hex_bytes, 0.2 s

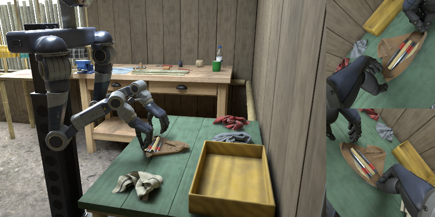R -100 526 1120, -7 100 -1, 99 7 9, 0, tips 13 44 125, 21 53 126, 4 48 126, -13 47 122, -28 49 109. L -44 534 1317, 0 100 2, -86 -1 52, 43, tips 15 -18 124, 21 -76 125, 4 -75 125, -13 -76 122, -28 -78 110. Base. Camera 580, -1 30 95, 100 2 0

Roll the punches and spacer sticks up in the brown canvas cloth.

800800800800800800FFF80080080080080080080080080080080080080080080080880281E82A8017A08EF800800800800800800800800800800800800800800800800800800
